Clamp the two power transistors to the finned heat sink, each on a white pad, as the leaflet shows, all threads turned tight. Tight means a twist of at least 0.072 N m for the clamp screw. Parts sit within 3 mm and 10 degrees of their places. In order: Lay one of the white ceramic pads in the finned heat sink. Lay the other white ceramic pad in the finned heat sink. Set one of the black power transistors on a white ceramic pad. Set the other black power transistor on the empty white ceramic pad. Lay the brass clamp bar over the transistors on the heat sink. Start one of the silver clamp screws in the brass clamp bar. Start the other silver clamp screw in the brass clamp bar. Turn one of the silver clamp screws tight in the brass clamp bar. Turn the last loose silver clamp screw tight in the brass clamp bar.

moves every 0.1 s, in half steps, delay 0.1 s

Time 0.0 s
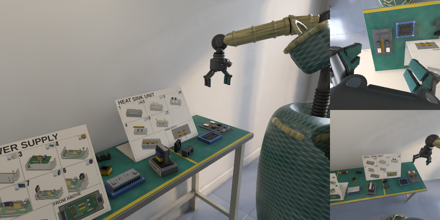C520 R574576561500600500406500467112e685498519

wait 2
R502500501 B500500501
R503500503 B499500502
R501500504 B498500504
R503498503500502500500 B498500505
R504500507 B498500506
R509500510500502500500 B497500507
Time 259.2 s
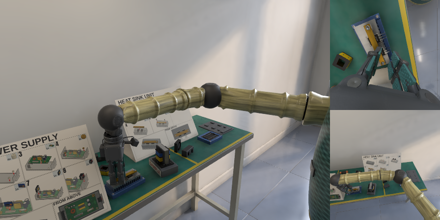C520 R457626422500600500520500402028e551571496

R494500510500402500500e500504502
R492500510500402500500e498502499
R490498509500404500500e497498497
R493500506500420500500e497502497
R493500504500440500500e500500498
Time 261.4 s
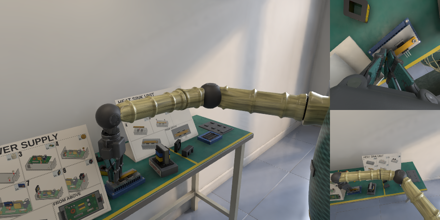C520 R454626425500600500597500476008e551572496

hold
R502502500500508500500
R504502499500518500500
R505502497500528500500e500504502
R500500500500492500500
hold
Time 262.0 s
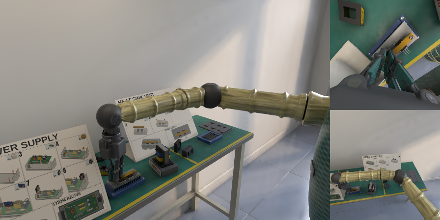C520 R454626425500600500594500465008e552571496

hold
hold
hold
R501500498500508500500
R501498498500516500500
R503498497500526500500e498504499
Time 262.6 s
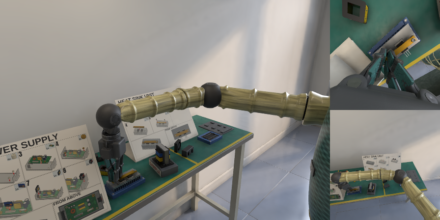C520 R454626425500600500595500470008e552571496

R503498497500532500500
R503498497500526500500
R504498499500518500500
R502500500500514500500
R502500500500512500500
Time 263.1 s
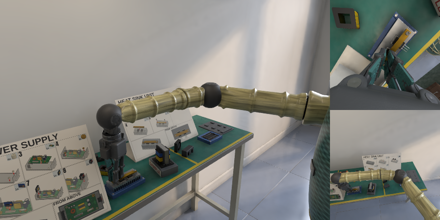C520 R455626425500600500586500450008e552571496

R502500500500512500500
R501500498500514500500
R503500497500524500500e500502500
R503500497500530500500
R503500497500526500500
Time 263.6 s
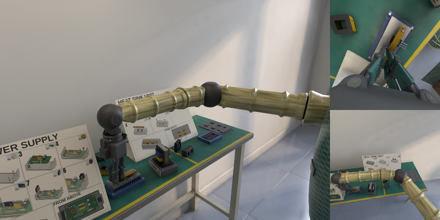C520 R455626424500600500577500436008e552570497

R503498497500518500500e498504499
R501498498500514500500
R501500498500512498500
R502498500500512500500
R502500500500512500500
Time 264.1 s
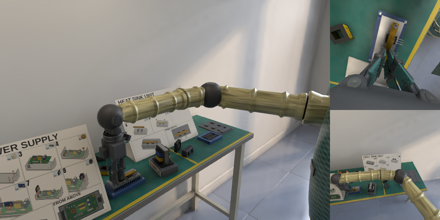C520 R456626424500600500567500425008e552571496

hold
hold
R502500493500542500500e500502498
R505502488500584500500e502504500
R505504486500598500500e499500496
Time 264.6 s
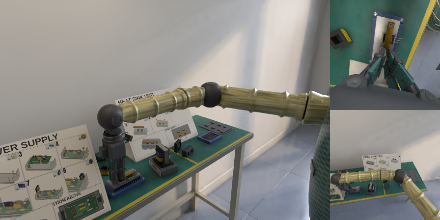C520 R456626424500600500552500415008e552571496

R503504487500598500500e496498493
R500506485498600500500e494502491
R497506486498602500500e493504489
R495504489498586500510e496500491
R496502493500548500507e499498494
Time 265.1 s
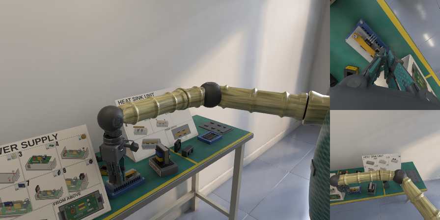C520 R456626420500600500455500411008e551570494

R501500498500506500500e500504500
R502500501500474500500e501506504
R503500505500448498500
R504500509500422498500e507500511
R503498512500404500500e507504513
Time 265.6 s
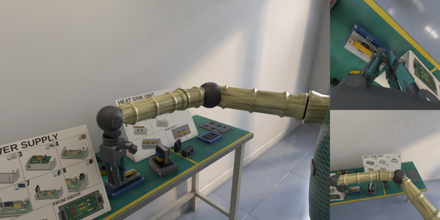C520 R456626420500600500462500408015e551570494

R500498515500398500500e504502509
R497498513500400500500e501502506
R495498512500402500500e501502504
R494500510500402500500e500504502
R492502508500402500500e500504500
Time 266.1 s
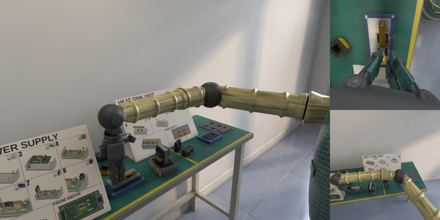C520 R456626424500600500559500419015e552571497

R491502506502408500500e499500496
R491500504502424500500e496502493
R493502504500446500485
R496500501500472500500
R500500500
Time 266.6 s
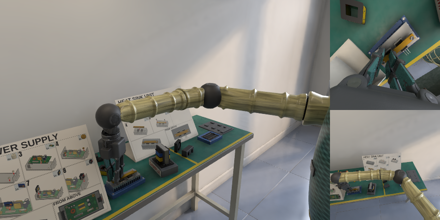C520 R454626425500600500596500472015e551571496

hold
R502500500500506500500
R504502499500534500500
R507504496500564500500e506502507
R511504493500584500500e503506505
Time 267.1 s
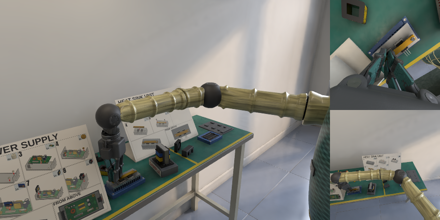C520 R454626425500600500591500459008e552571496

R510506491500594500500e500504502
R510506489500598500500e500500500
R507504488500598500500e500500498
R505506486498598499500e497504495
R500506485498600499500e499504494
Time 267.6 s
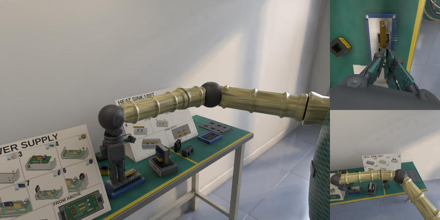C520 R457626423499600501527501404008e552570496

R500506485498602500500e496502493
R498506486500596500500e496504491
R495504489500582498510e498502490
R496502493498548499507
R499500496498514500500
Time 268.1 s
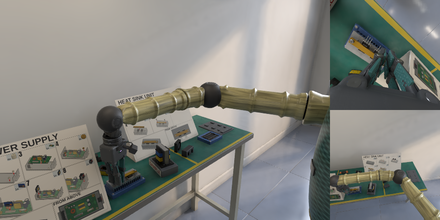C520 R456626420500600501451501413008e551570494

R502500501500482500500
R503500505500456500500e501504506
R502500510500428500500
R503500512500408498500e507502511
R503498512500400498500e504504507
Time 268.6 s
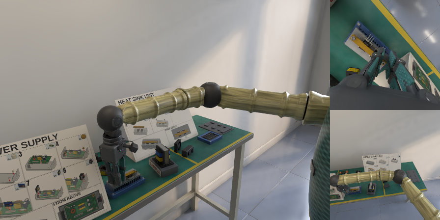C520 R456626421500600500473500404015e551570495

R499498513500400500500e501502506
R495498514500400500500e501500504
R495500512502402500500e503504503
R492500508500404500500e500506500
R489500507500404500500e500500498
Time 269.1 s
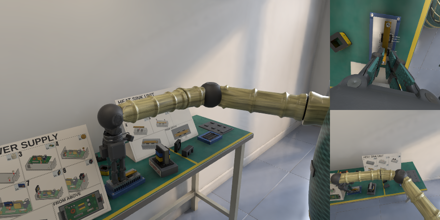C520 R456626424500600500568500427015e552571496

R491502504500418500500e497504495
R493502504500438500485e500504498
R496502501500464500500e500498498
hold
hold
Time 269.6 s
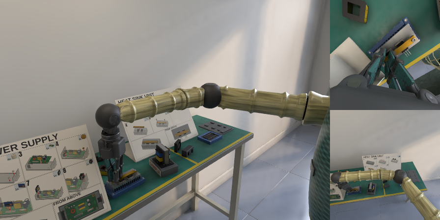C520 R454626425500600500597500475008e551571496

hold
R503500497500524500500e503502503
R507502496500556500500
R509504494500580500500e500500502
R511504493500592500500e498506500
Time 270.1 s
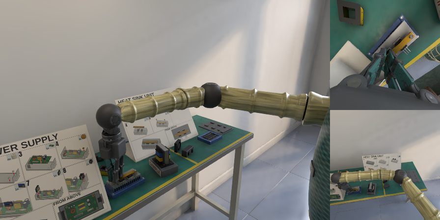C520 R455626425500600500587500450008e552571496

R510506491500596500500e500504502
R508506490500598500500e500504500
R505506486500598500500e499502496
R502506485498600499500e496502493
R500506485498602499500e499504494
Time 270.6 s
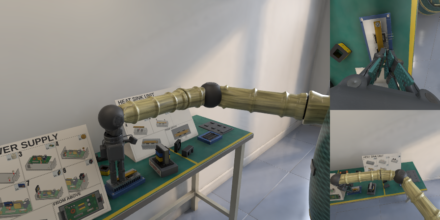C520 R457626423499600501523501403008e552571496

R498506486498598500500e493502489
R497506488500588500500e493502487
R496504491500560500500e496506491
R497504497498526500500e497502497
hold
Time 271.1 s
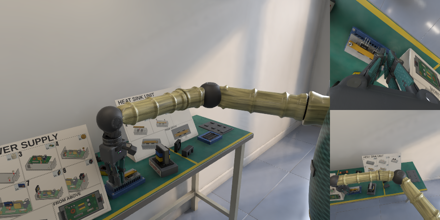C520 R456626420500600501444501417008e551570494

hold
R500502498500498500510
R500500500500496500507
R500500502500478498500
R503500505500456498500e501506504
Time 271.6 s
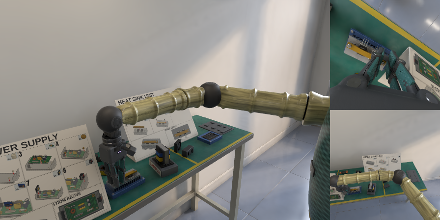C520 R456626419500600501445500417016e551570494

R502500510500428500500
R503498512500408500500e507502513
R501498512500400500500e504506509
R499498513500398500500e504506509
R495498514500400500500e499500502
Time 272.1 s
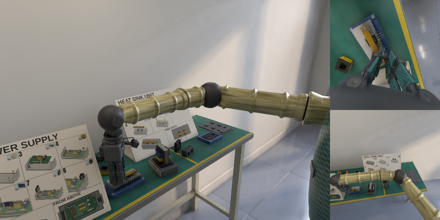C520 R457626422500600500510500401015e552571496

R495500512500402500500e498504500
R492502508500402500500e500504500
R492504508502404500500e497502495
R491500506502420500500e499498496
R493500504500438500485e500500498
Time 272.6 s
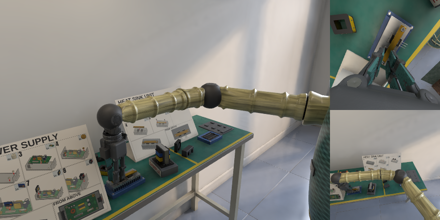C520 R455626425500600500589500455015e552571496

R494500501500464500500e500502498
R498502499500486500500
R500500498
R501500498500502500500
R504500499500526500500
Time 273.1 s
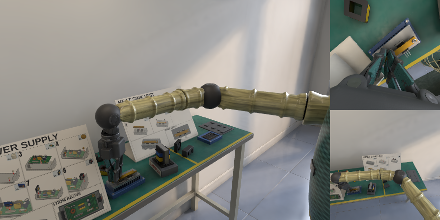C520 R454626425500600500597500476008e551572496

R507502496500556500500e506498507
R509504494500580500500e500502502
R511504493500592500500e503502505
R510506491500598500500e500500502
R508506490500598500500e497504497
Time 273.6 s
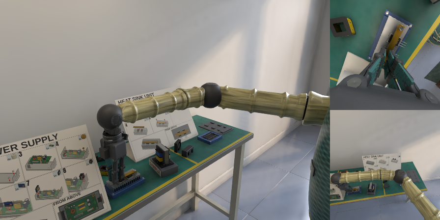C520 R455626424500600500571500429008e552571496

R505506486498598499500e497506495
R502506485498600500500e499502496
R500506485500602500500e496504491
R498506486498598499500e496500491
R495504489498588499510e496502491
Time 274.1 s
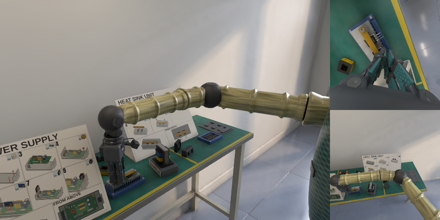C520 R457626421499600501485501401008e551571495

R496502493500560500507
R499500496
R502500500500490500500
R503500503498464500500e501506506
R504500507500438498500
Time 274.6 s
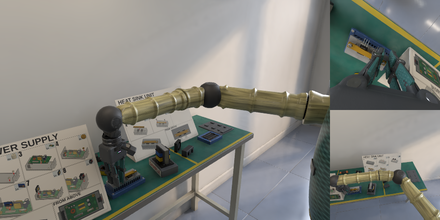C520 R456626420500600501451501413015e551570494

R503498512500414498500e507502511
R501498512500400500500e507504513
R499498513500396500500e507504511
R497498513500400500500e501500504
R495498512500402500500e501504504
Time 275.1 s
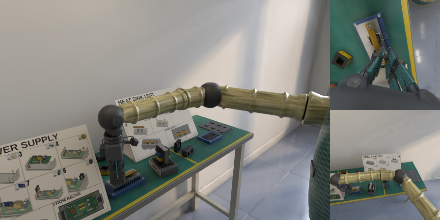C520 R457626422500600500524500403015e552571496

R492500510500402500500e500504502
R492502508502404500500e497498495
R491504506502414500500e499502496
R491500504500430500500e497500495
R494500501500456500485e500502498
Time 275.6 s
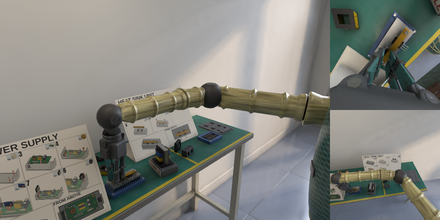C520 R454626425500600500593500462015e552571496

R500502498500480500500
hold
R500502500
R502502500500518500500
R505504497500548500500
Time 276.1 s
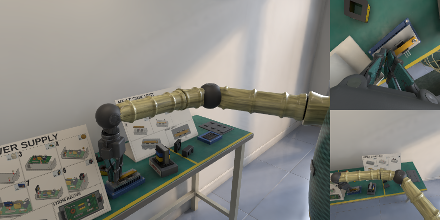C520 R454626425500600500597500476008e551572496

R509504496500574500500e503502505
R511506493500590500500e503506505
R510506491500596500500e500504502
R507506488500600498500e500504498
R507504486500600498500e499502496
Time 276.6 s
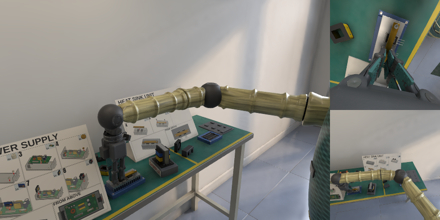C520 R456626424499600500554501416008e552571496

R505506486500602500500e499502496
R502506485500602500500e496500491
R498506486498600500500e493502489
R495506487498592500500e496506491
R496504491498572499500
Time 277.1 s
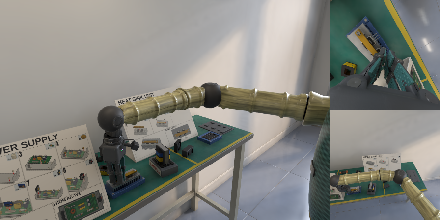C520 R457626421500600501474501404008e551571495

R499504494498536500500
hold
R500506498500502500500
hold
R500504498500500498520
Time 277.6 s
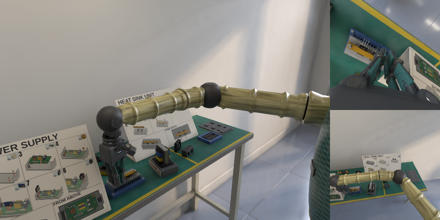C520 R456626420500600501444500417008e551570494

R500500500
R500500500
hold
R502500501500492500500
R503500503500470500500e501504504
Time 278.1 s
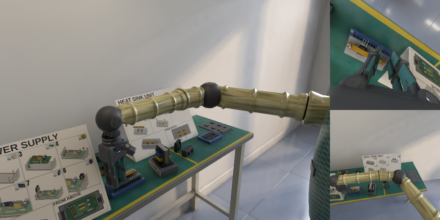C520 R456626419500600500445500417028e550570494

R504500507500444500500
R502500510500420500500e504506509
R501500512500404500500e504504509
R501498512500400500500e504500509
R497498513500400500500e501502506
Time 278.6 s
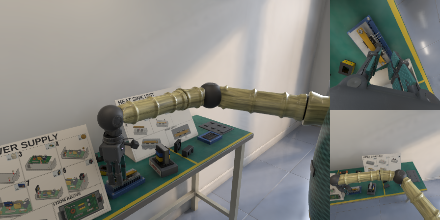C520 R457626422500600500508500400028e552571496

R495498512500400500500e501500504
R492500510500402500500e500504502
R492502508500404500500e497502497
R491500506502410500500e497502495
R493500504502426500500e499502496
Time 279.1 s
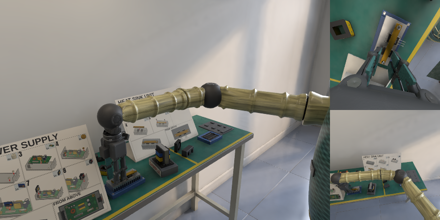C520 R455626425500600500584500446029e552571496

R492500502500446500500e497500495
R496502501500474500500
R498500500500492500500
hold
hold
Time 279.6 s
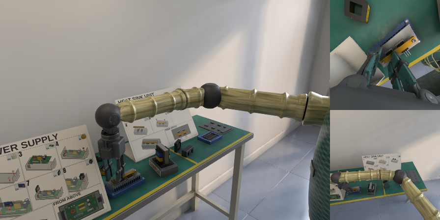C520 R454626425500600500597500476028e551572495

R502500500500502500472
R502502500500506500500
R504502499500532500500
R507504496500560502500e501502504
R511504493500582502500e504506507
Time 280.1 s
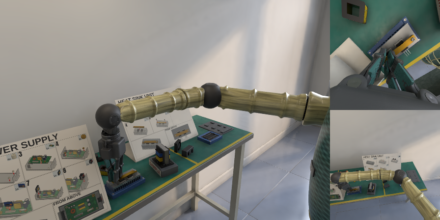C520 R454626425500600500594500466008e551571496

R510504491498594500500e501506504
R510504489498598500500e500500502
R507504488500598500500e500502498
R505504486500600498500e499500494
R502504485498600499500e496498493
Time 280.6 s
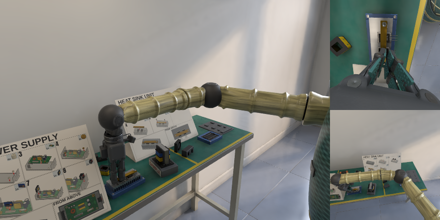C520 R456626423499600501537501407008e552571496

R500504485498602500500e496502493
R498504486498596500500e493504489
R497504488498584500510e493504489
R496502493498552499507e496500493
R499500496e500500498
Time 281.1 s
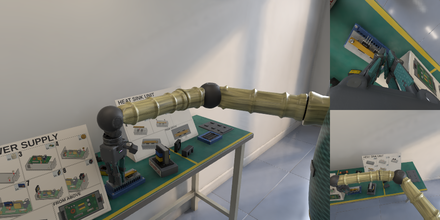C520 R456626420499600501451500413009e551571494

R502500500500504500500e498502499
R502500500500498500500
R502500501500480500500
R503500505500458500500e504502507
R502500508500432500500
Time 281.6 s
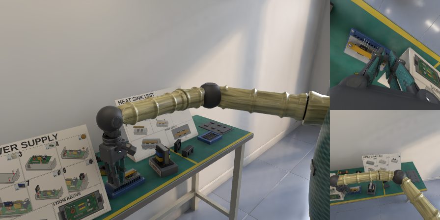C520 R456626420500600500452500412015e551571495

R502498510500410500500e504500509
R501498512500400500500e502506508
R500498515500398498500e504504507
R495498514502400500500e500500502
R495500512502402500500e503502503
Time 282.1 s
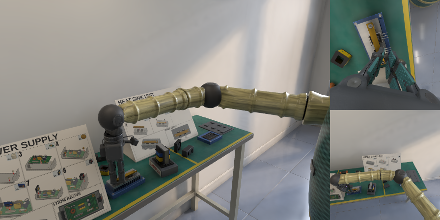C520 R457626422500600500527500404015e552571496

R492500508500402500500e500502500
R490502509500402500500e497504497
R491500506500416500500e500502498
R493500504500436500485e500498498
R496500501500462500500e500500498
